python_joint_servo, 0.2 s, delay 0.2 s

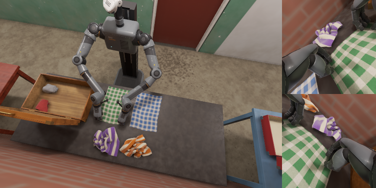R joints 60 31 -78 71 35 -46 63, 707 -42 777, 4 2 -100, 98 18 4, 16, tips 17 30 123, 25 63 125, 6 62 125, -14 61 121. L joints 49 42 -64 79 36 -46 50, 700 151 777, 3 -1 -100, -99 16 -3, 17, tips 17 -30 123, 25 -63 125, 6 -63 124, -14 -61 121. Torso joints 619. Base. Camera 918 348 1999, -39 -6 -92, -22 97 3
right.servo_j([1.048, 0.540, -1.353, 1.242, 0.607, -0.799, 1.103])
right.gripper.move(0.016)
right.move_thumb(0.017, 0.030, 0.123)
right.move_index(0.025, 0.063, 0.125)
right.move_middle(0.006, 0.062, 0.125)
right.move_ring(-0.014, 0.061, 0.121)
left.servo_j([0.850, 0.730, -1.116, 1.376, 0.622, -0.810, 0.871])
left.gripper.move(0.017)
left.move_thumb(0.017, -0.030, 0.123)
left.move_index(0.025, -0.063, 0.125)
left.move_middle(0.006, -0.063, 0.124)
left.move_ring(-0.014, -0.061, 0.121)
torso.move(0.619)
base.move(0.000, 0.000, 0.000)

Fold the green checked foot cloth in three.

right.servo_j([1.034, 0.550, -1.353, 1.265, 0.586, -0.805, 1.118])
right.gripper.move(0.002)
right.move_thumb(0.016, 0.037, 0.123)
right.move_index(0.024, 0.053, 0.125)
right.move_middle(0.006, 0.054, 0.125)
right.move_ring(-0.014, 0.053, 0.121)
left.servo_j([0.836, 0.741, -1.114, 1.397, 0.611, -0.814, 0.881])
left.gripper.move(0.004)
left.move_thumb(0.017, -0.036, 0.123)
left.move_index(0.024, -0.054, 0.125)
left.move_middle(0.006, -0.055, 0.125)
left.move_ring(-0.013, -0.053, 0.121)
